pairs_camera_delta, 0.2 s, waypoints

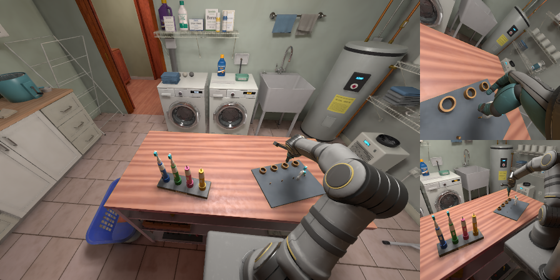R 425 103 750, 0 73 68, 79 -42 45, 14, tips 12 21 105, 13 58 106, 5 37 62. Base. Camera 723, 0 -73 -68

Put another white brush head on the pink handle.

position x=+78 y=+19 z=-1 rotation rx=+0.0 ry=+1.5 rz=+1.4 grip=-1 thumb thumb_x=+0 thumb_y=+0 thumb_z=+0 index index_x=+0 index_y=-1 index_z=+0 middle middle_x=+0 middle_y=+0 middle_z=+0
